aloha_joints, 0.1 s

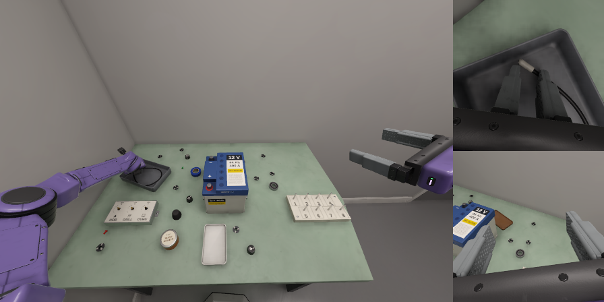R joints 145 113 80 140 78 71 -23, 416 -314 447, 87 39 -31, 47 -85 26, 94. L joints 91 52 57 63 52 49 61, 668 533 30, 47 39 -79, 64 -77 0, 24. Torso joints 792. Base. Camera 134 5 665, 75 4 -66, 6 -100 0
[1.586, 0.902, 0.995, 1.096, 0.904, 0.851, 1.061, 0.25, 2.533, 1.969, 1.391, 2.450, 1.354, 1.241, -0.404, 1.00, 0.792, 0.000, 0.000, 0.000]

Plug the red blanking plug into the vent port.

[1.591, 0.906, 0.993, 1.103, 0.900, 0.856, 1.062, 0.25, 2.533, 1.968, 1.391, 2.450, 1.354, 1.241, -0.403, 1.00, 0.792, 0.000, 0.000, 0.000]
